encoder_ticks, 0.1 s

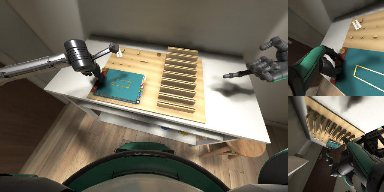R joints -10 55 36 110 -52 89 -55, 401 -306 239, 32 91 27, -7 31 -95, 56, tips 17 21 106, 26 143 97, 6 40 64, -10 38 59, -21 38 54. L joints 73 63 -77 131 39 -97 100, 446 224 66, 0 0 -100, -82 -58 0, 28, tips 15 -25 125, 24 -68 125, 7 -69 125, -10 -40 66, -22 -39 60. Torso joints 232. Base. Head 1 52. Camera 132 2 445, 49 1 -87, 2 -100 0
1932,2671,2462,3298,1457,3057,1417,56,17,21,106,26,143,97,6,40,64,-10,38,59,-21,38,54,2879,2761,1169,3539,2489,939,3183,28,15,-25,125,24,-68,125,7,-69,125,-10,-40,66,-22,-39,60,232,0,0,2048,2064,2645

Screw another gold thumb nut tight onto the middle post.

1932,2670,2462,3298,1457,3057,1417,56,17,21,106,26,143,97,5,40,65,-10,38,60,-20,37,54,2880,2761,1169,3539,2490,939,3182,21,15,-31,125,23,-64,125,7,-64,125,-10,-40,66,-21,-39,59,232,0,0,2048,2064,2644
